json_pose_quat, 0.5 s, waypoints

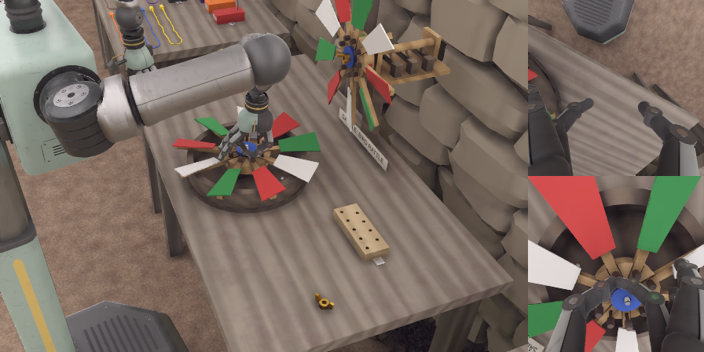R 518 -59 101, -5 4 -100, -87 48 6, 0, tips 0 -6 143, 23 86 141, 0 5 143, -23 86 142. L 359 322 143, 1 -6 -100, -24 97 -6, 65, tips 0 42 145, 23 -103 129, 0 -41 146, -23 -102 129. Base. Camera -103 -1148 1049, 40 66 -63, 86 -51 1
{"right": {"position": [0.518, -0.059, 0.101], "rotation": [0.011, 0.508, -0.861, -0.028], "gripper": 0.000, "thumb": [0.000, -0.006, 0.143], "index": [0.023, 0.086, 0.141], "middle": [0.000, 0.005, 0.143], "ring": [-0.023, 0.086, 0.142]}, "left": {"position": [0.359, 0.322, 0.143], "rotation": [0.000, -0.121, 0.992, -0.032], "gripper": 0.065, "thumb": [0.000, 0.042, 0.145], "index": [0.023, -0.103, 0.129], "middle": [0.000, -0.041, 0.146], "ring": [-0.023, -0.102, 0.129]}, "base": [0.000, 0.000, 0.000]}

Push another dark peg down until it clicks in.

{"right": {"position": [0.543, -0.056, 0.127], "rotation": [0.016, 0.510, -0.859, -0.029], "index": [0.023, 0.102, 0.130], "middle": [0.000, 0.001, 0.143], "ring": [-0.023, 0.102, 0.129]}, "left": {"position": [0.362, 0.322, 0.142], "rotation": [-0.001, -0.121, 0.992, -0.032], "gripper": 0.066, "ring": [-0.023, -0.102, 0.130]}}
